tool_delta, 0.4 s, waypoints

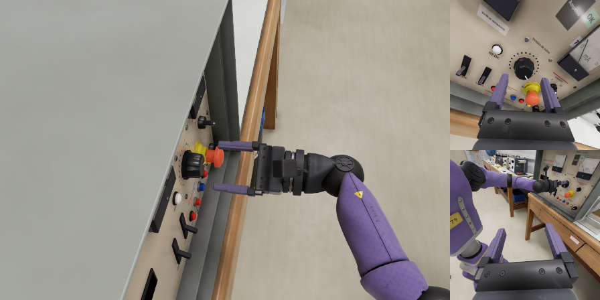R 439 429 621, -63 12 -77, -78 -19 60, 68. L -35 472 404, -99 0 17, 14 -50 85, 55. Camera 1563, -5 73 68, 100 7 0

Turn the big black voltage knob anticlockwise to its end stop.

R500500500500500500500 L495498541500499500492
